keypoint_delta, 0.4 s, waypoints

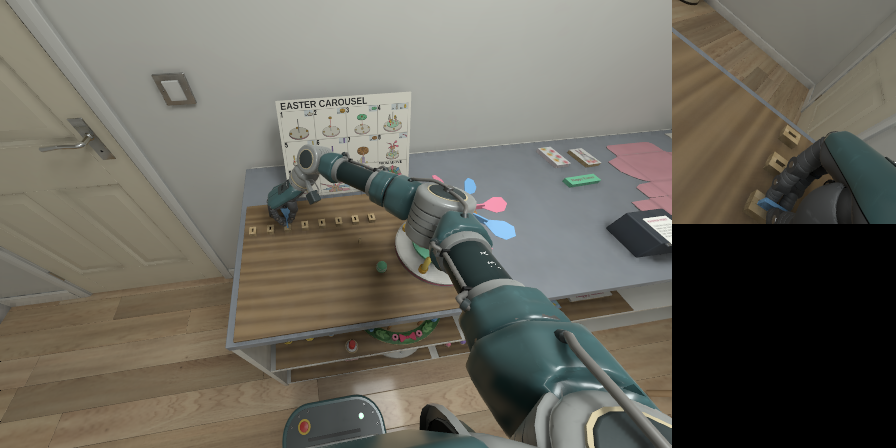R -149 576 468, 0 100 0, -99 0 -16, 1, tips 15 38 124, 24 53 126, 7 54 125, -9 41 64, -21 39 58. Base. Camera 618, 0 79 62, 100 0 0

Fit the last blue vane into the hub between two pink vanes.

R520460500496500499504500501t501507498i499495499m499498499r499500496l501500496 B500500499
